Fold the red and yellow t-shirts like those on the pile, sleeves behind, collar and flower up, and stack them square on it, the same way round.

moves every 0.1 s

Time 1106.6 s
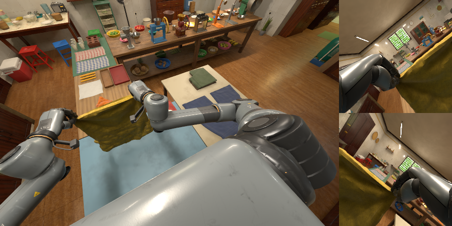C556 R460601345469585543450447568000t515551618i524553623m506559624r487552621e575592317 L398602313482585550528553420000t516457622i524444625m506443625r487450621e391578182

hold
hold
hold
hold
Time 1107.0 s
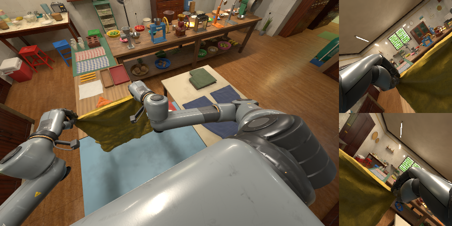C556 R460601345469585543450447569000t515551618i524553623m506559624r487552621e575591317 L398602313482585550528553420000t516457622i524444625m506443625r487450621e391578182

hold
hold
hold
hold
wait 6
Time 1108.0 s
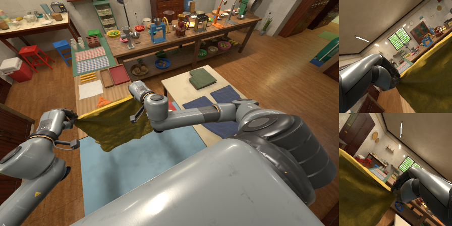C556 R460601345469585543450447569000t515551618i524553623m506559624r487552621e575591317 L398601313482585550528553420000t516457622i524444625m506443625r487450621e391578182

hold
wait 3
B495500500
B485500500
B474500500
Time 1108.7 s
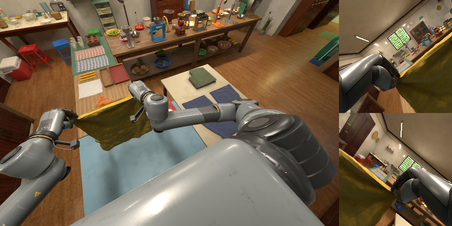C556 R460602345469585543450447569000t515551618i524553623m506559624r487552621e576591316 L398602313482585550528553420000t516457622i524444625m506443625r487450621e391577181

B464500499
L504496493 B455500499
B447500499
B441500499
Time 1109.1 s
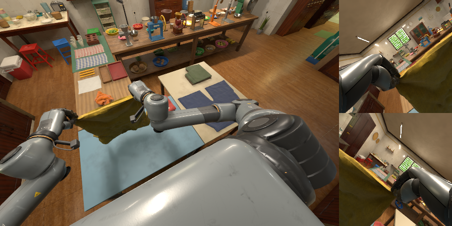C556 R460601345469585543450447569000t515551618i524553623m506559624r487552621e574591320 L398601313482585550528553420000t516457622i524444625m506443625r487450621e389577185

B437500499
B436500498
B435500498
B436500499
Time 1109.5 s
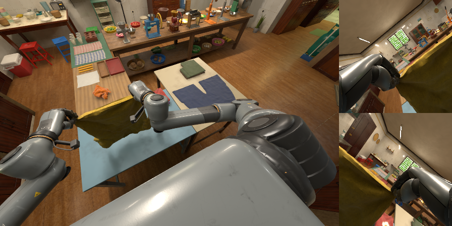C556 R460601345469585543450447569000t515551618i524553623m506559624r487552621e574591320 L398601313482585550528553420000t516457622i524444625m506443625r487450621e389578185

B440500499
B445500499
B453500499
B461500499
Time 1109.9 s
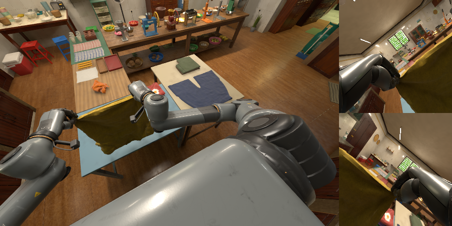C556 R459601346469584544451446568000t515551618i524553623m506559624r487552621e574592320 L398601313482584550528554420000t516457622i524444625m506443625r487450621e389578185

B471500499
B481500500
B492500500
hold
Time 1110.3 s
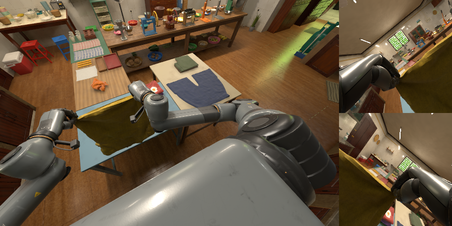C556 R459601346469584544451446568000t515551618i524553623m506559624r487552621e575592318 L398601313482584550528554420000t516457622i524444625m506443625r487450621e390578183

hold
B500500500
hold
hold
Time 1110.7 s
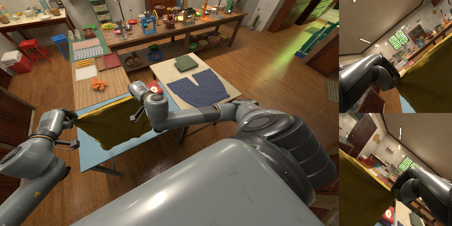C556 R460601345469585543450447569000t515551618i524553623m506559624r487552621e575591317 L398601313482585550528553420000t516457622i524444625m506443625r487450621e391578182

hold
hold
hold
hold
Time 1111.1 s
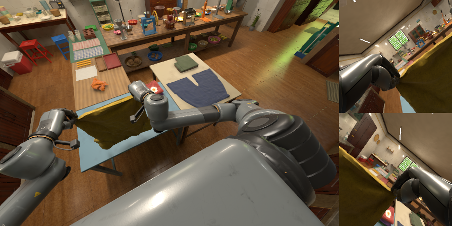C556 R460601345469585543450447569000t515551618i524553623m506559624r487552621e575591317 L398601313482585550528553420000t516457622i524444625m506443625r487450621e391578182

hold
hold
hold
hold
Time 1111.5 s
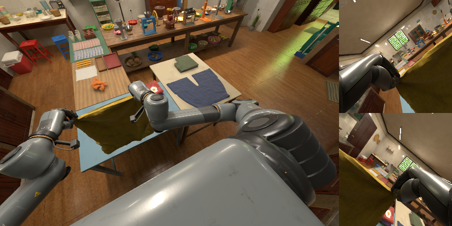C556 R459601345469585544450447568000t515551618i524553623m506559624r487552621e575591317 L398601313482585550528553420000t516457622i524444625m506443625r487450621e391578182

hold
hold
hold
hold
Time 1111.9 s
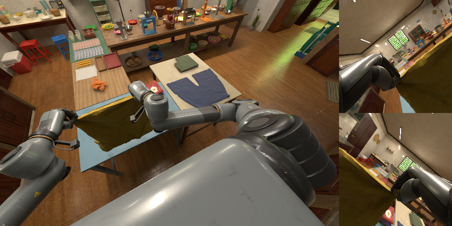C556 R460601345469585543450447569000t515551618i524553623m506559624r487552621e575591317 L398601313482585550528553420000t516457622i524444625m506443625r487450621e391578182

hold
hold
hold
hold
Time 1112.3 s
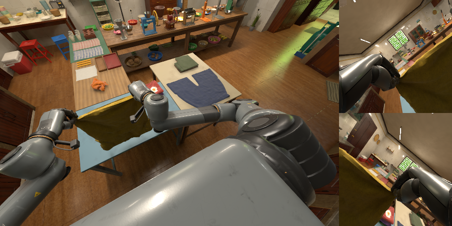C556 R460601345469585543450447569000t515551618i524553623m506559624r487552621e575591317 L398601313482585550528553420000t516457622i524444625m506443625r487450621e391578182

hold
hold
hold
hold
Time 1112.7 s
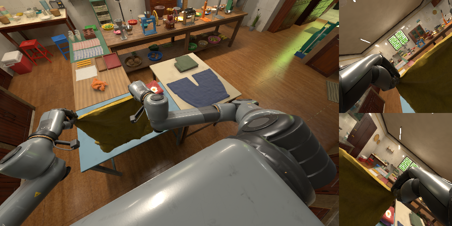C556 R460601345469585543450447569000t515551618i524553623m506559624r487552621e575591317 L398601313482585550528553420000t516457622i524444625m506443625r487450621e391578182

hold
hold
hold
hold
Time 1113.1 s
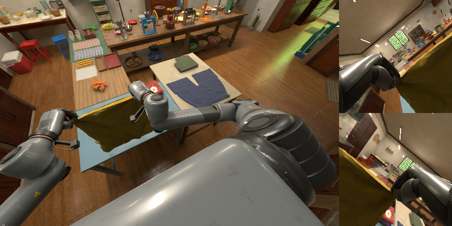C556 R460601345469585543450447569000t515551618i524553623m506559624r487552621e575591317 L398601313482585550528553420000t516457622i524444625m506443625r487450621e391578182

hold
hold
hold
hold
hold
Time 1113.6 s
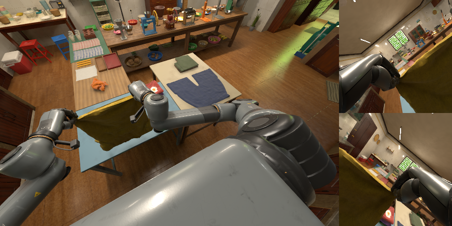C556 R460601345469585543450447569000t515551618i524553623m506559624r487552621e575591317 L398601313482585550528553420000t516457622i524444625m506443625r487450621e391578182

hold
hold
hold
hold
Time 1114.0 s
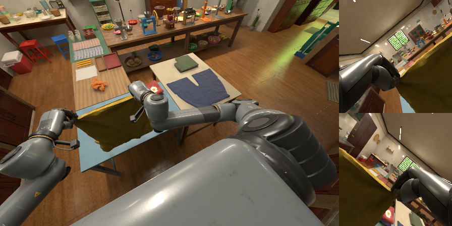C556 R460601345469585543450447569000t515551618i524553623m506559624r487552621e575591317 L398601313482585550528553420000t516457622i524444625m506443625r487450621e391578182

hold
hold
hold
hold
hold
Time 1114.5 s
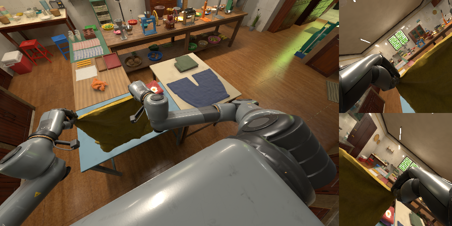C556 R460601345469585543450447569000t515551618i524553623m506559624r487552621e575591317 L398601313482585550528553420000t516457622i524444625m506443625r487450621e391578182

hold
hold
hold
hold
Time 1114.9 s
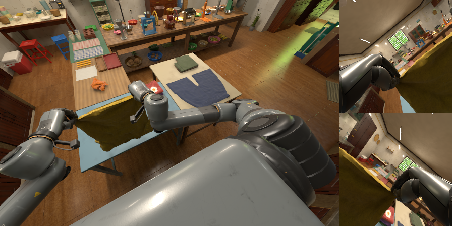C556 R460601345469585543450447569000t515551618i524553623m506559624r487552621e575591317 L398601313482585550528553420000t516457622i524444625m506443625r487450621e391578182

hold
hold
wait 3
R497509504 L498509504
R494518509 L495518508
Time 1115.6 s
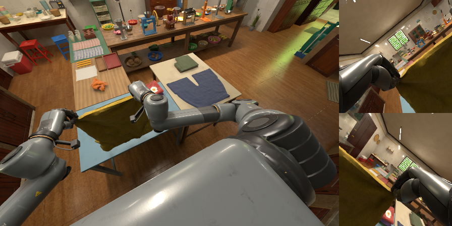C556 R459603346469585544450447569000t515551618i524553623m506559624r487552621e575592317 L398603314482585550528553420000t516457622i524444625m506443625r487450621e391579183

R493521510 L493520509
R493520510500499500500 L492520509500499500500
R493520510 L493521509
R494519510 L494520509
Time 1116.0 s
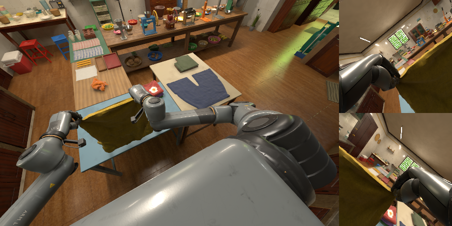C556 R456612351469585543450447568000t515551618i524553623m506559624r487552621e573594315 L395612318482585550529553420000t516457622i524444625m506443625r487450621e394586186

R493515512e495500503 L493515512
R492511515 L492510515
R491509518500500501500 L491508517501500500500
R491508518 L490509517e500507514
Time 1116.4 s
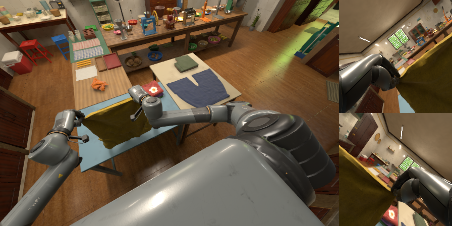C556 R452618357469585543450447568000t515551618i524553623m506559624r487552621e570595317 L391618324482584550529554421000t516457622i524444625m506443625r487450621e395590192

R491508516501500501500 L491509516501500500500e500507514
R491508515 L491508515e501508514
R491508515501500501500 L492509515501500501500e502508514
R491508516 L492509516
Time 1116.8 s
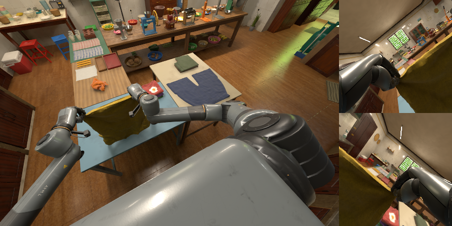C556 R448622364468584544451445568000t515551618i524553623m506559624r487552621e566595318 L387622331481584551529555421000t516457622i524444625m506443625r487450621e395594198

R492509517501500500500 L491509516501500500500
R492509517 L491509516502500500500
R491511516501500501500 L491511516
R491513515 L492512515
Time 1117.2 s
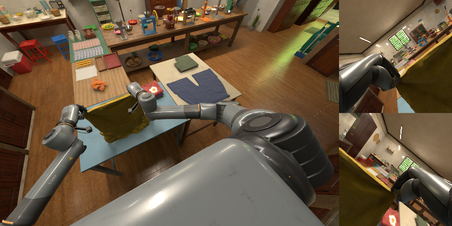C556 R444626372467583545451444567000t515551618i524553623m506559624r487552621e561596318 L383626339481583553529556422000t516457622i524444625m506443625r487450621e397598205

R492513515 L492513515
R492513515e488499503 L492514515
R492513515 L492513515
R492514515 L492513515
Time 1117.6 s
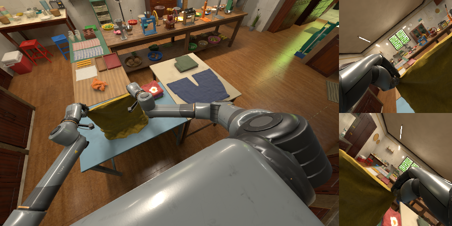C556 R440633379467583545451444567000t515551618i524553623m506559624r487552621e555597319 L379633346481583553529556422000t516457622i524444625m506443625r487450621e400601212

R492513515 L492513515
R492513515 L492514515
R492514514 L492513515
R493513514 L492512514
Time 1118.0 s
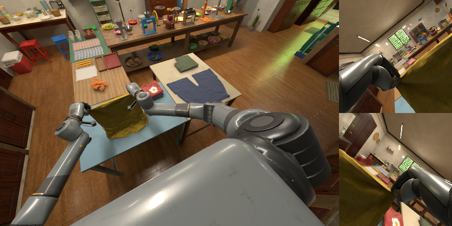C556 R437639385467583545451444567000t515551618i524553623m506559624r487552621e548598319 L375639352481583553529556422000t516457622i524444625m506443625r487450621e404604221

R496507509 L495507508
hold
hold
hold
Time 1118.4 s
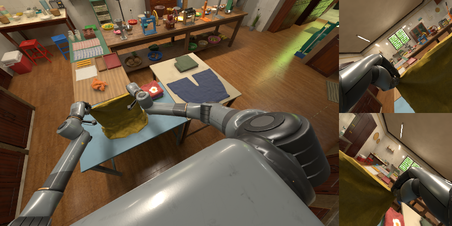C556 R435641388467583545451444567000t515551618i524553623m506559624r487552621e546598318 L374641354481583553529556422000t516457622i524444625m506443625r487450621e405605223

hold
hold
hold
hold
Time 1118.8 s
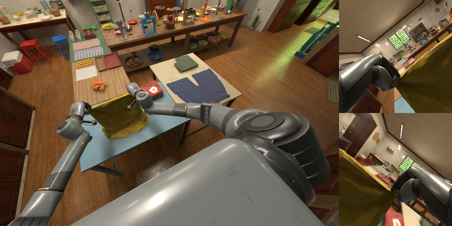C556 R435641388467583545451444567000t515551618i524553623m506559624r487552621e546598319 L374641354481583553529556422000t516457622i524444625m506443625r487450621e405605223

L500500500
hold
hold
hold
